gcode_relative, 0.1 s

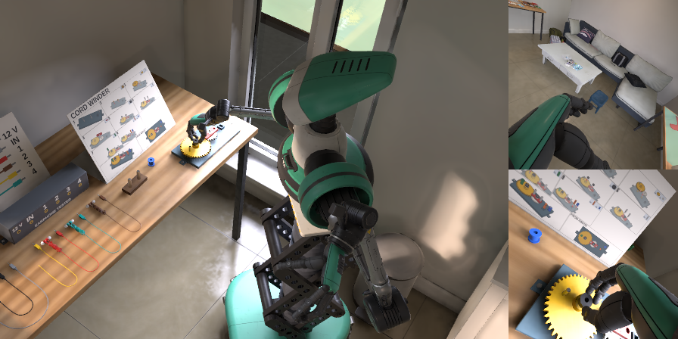R 303 -516 67, 1 1 -100, 69 -72 0, 13, tips 17 33 124, 25 66 125, 6 57 123, -11 43 56, -22 42 51. L 222 503 568, 85 -1 -53, 8 -98 15, 96, tips 15 12 123, 21 -106 124, 4 -106 125, -13 -107 122, -28 -104 102. Base. Camera 497 1119 1613, -18 -67 -72, -98 18 8

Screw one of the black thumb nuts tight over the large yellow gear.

T1 G91 G1 X-0.4 Y0.7 Z-1.1 A0.6 B0.2 C-11.6 S0.0
T1 M100 (middle) 0.1 1.4 0.5
